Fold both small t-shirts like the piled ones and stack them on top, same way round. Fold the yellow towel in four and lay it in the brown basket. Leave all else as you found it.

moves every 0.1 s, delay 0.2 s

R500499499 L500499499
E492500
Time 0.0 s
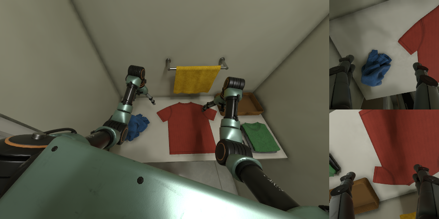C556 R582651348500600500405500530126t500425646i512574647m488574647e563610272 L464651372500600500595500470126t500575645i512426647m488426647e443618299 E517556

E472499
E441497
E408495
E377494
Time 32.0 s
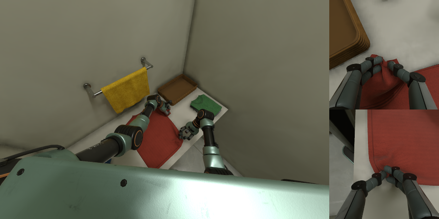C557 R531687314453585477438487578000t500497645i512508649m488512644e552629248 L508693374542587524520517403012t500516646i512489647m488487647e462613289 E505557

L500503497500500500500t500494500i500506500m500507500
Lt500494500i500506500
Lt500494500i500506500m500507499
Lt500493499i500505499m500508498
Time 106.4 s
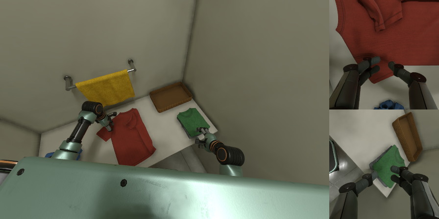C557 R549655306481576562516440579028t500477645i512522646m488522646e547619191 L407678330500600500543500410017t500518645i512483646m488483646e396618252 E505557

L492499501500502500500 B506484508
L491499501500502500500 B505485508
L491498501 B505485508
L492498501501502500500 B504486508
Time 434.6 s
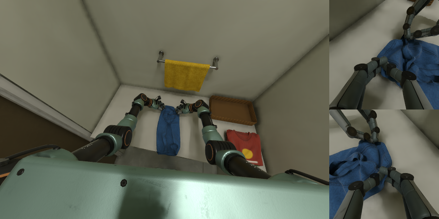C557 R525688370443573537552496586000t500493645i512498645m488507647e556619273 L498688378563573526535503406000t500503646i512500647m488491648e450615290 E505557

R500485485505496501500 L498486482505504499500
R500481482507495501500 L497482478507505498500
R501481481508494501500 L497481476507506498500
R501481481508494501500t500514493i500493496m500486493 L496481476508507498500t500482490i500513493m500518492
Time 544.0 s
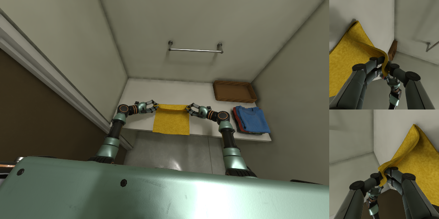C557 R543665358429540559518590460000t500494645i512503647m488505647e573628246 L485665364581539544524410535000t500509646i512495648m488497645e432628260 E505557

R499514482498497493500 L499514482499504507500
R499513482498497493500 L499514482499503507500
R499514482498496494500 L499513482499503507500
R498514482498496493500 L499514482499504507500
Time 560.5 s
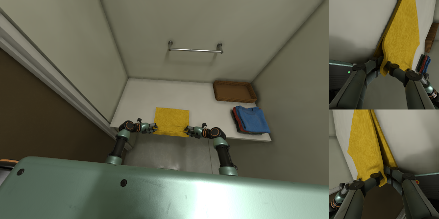C557 R540692328439568541555573460000t500494645i512503647m488505646e567630229 L483692334567568528562427529000t500509646i512495648m488497645e436631241 E505557

R501497492506499508500 L499497493504501491500
R501498492506499507500 L499498492504501491500
R501500491505500507500 L498500491504501492500
R500501492505500507500 L498501492504500492500
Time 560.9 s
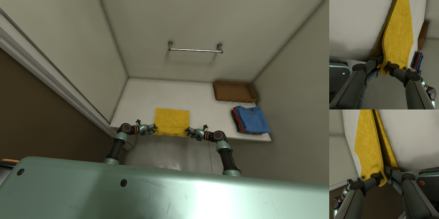C557 R540691325433560544549580466000t500494645i512503647m488505646e570630226 L482691331574560530555420524000t500509646i512495648m488497645e433630239 E505557

R501502491506500507500 L499502492504500492500
R501502491506499507500 L499502492504500492500
R501501493504500505500 L498501493503500494500
R500500495503500504500 L498500495503500496500
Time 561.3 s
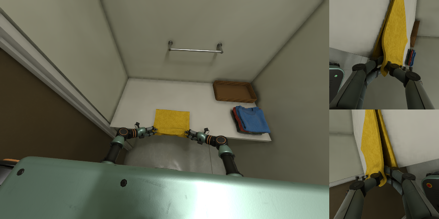C557 R541692322427549548541587472000t500494645i512503647m488505646e572629223 L482692328581549533545413520000t500509646i512495647m488498645e430630237 E505557

R500500497
hold
L500500499
hold
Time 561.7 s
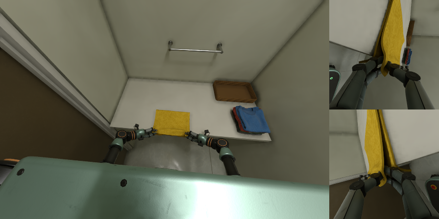C557 R541692321425544550536590475000t500494645i512503647m488505646e573629223 L482692327583544534541410517000t500509646i512496647m488498645e429630236 E505557

L500499499
hold
hold
hold
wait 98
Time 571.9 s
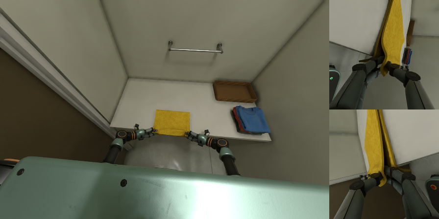C557 R541692321425544549536590475000t500494645i512503647m488505646e573629223 L482692327583544534541410517000t500509646i512496647m488498645e429630236 E505557

hold
hold
hold
hold
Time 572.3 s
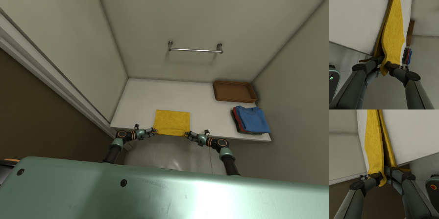C557 R541692321425544549536590475000t500494645i512503647m488505646e573629223 L482692327583544534541410517000t500509646i512496647m488498645e429630236 E505557

hold
hold
hold
hold
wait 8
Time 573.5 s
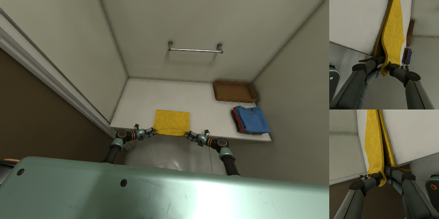C557 R541692321425544549536590475000t500494645i512503647m488505646e573629223 L482692327583544534541410517000t500509646i512496647m488498645e429630236 E505557

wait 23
R499498499t500526484i500479488m500480489 L500498499t500473483i500522487m500517490
R499497499t500511492i500493494m500494495 L501497499t500487492i500507494m500503497
R499496500t500492499i500510499m500509499 L501496499t500505499i500491499m500488501
R499496500t500485500i500516499m500515500 L501496500t500512500i500485500m500482502
R499496500t500483501i500517500m500516501 L501496500t500514501i500483500m500482502
R499497499t500488501m500511501 L501496500t500511501
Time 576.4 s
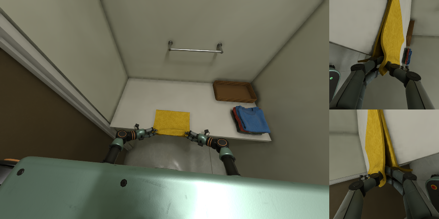C557 R540692321425544550536590475000t500493644i512505646m488507645e573629222 L482691327583544534541410517000t500509645i512494646m488495645e429630236 E505557

R499497500t500496501i500508501m500504501 L501497499t500504500i500494500m500496500
R498497500i500506501 L501497499i500496501
R498496500t500501500m500499500 L501497500t500499500i500497501m500502500
R499497500i500504501 L501497500i500497501
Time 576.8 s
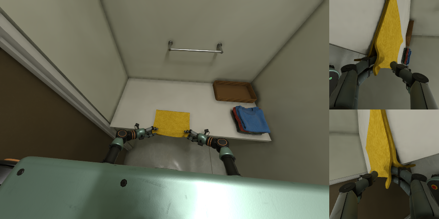C557 R540690321425544550537590475025t500478645i512519646m488521646e573629222 L482690327583544534541410517026t500522645i512481646m488478647e429630236 E505557

R501498499 L499498499i500498501
R504499498 L496499498
R507499497i500501501 L493500498
R509500496i500500501 L491500497i500500501
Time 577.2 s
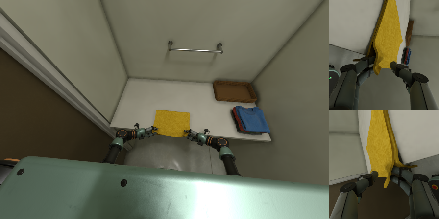C557 R540689321425544550537590475026t500479645i512522646m488520647e573629222 L483689327583544534541410517025t500521645i512478647m488480647e429630236 E505557

R511500495 L488500497
R513500493i500499500 L485499496i500501500
R515498493i500499500 L484498496
R515496492i500498499 L483496495i500502499
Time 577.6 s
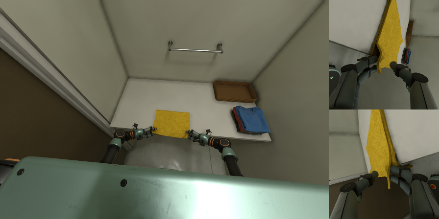C557 R543690320425544550536590475026t500479645i512522647m488520647e575628221 L479690327583544534541410517025t500521645i512478647m488480647e426629235 E505557

R517492492 L482492495
R517489492 L481490495
R512491495 L488492497
R504497497
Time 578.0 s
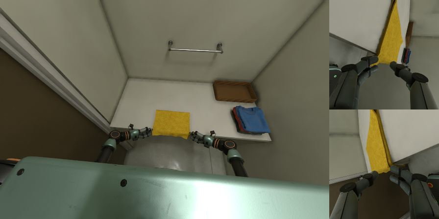C557 R550688317425544549537590475025t500479645i512521647m488520646e581626219 L472688325583544534541410517024t500521645i512480647m488480647e420628234 E505557

L500498500500500499500
hold
hold
hold
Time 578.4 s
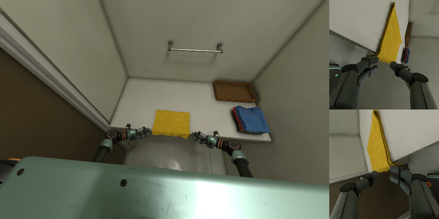C557 R553686316425544550537590475025t500479645i512520646m488520646e584625217 L469686325583544534541410517024t500521645i512480647m488480647e417627233 E505557

hold
hold
hold
hold
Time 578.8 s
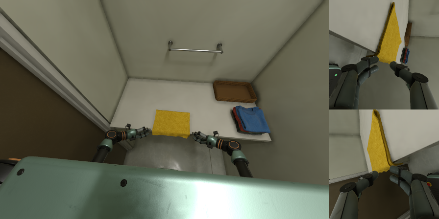C557 R553686316425544550536590475025t500479645i512520646m488520646e584625217 L469686325583544534540410517024t500521645i512480647m488480647e417627233 E505557

hold
hold
R498498504499500499500 L502498503499500502500
R497496509499500498500 L505497508499500503500
R495495515498500496500 L508495514499500504500
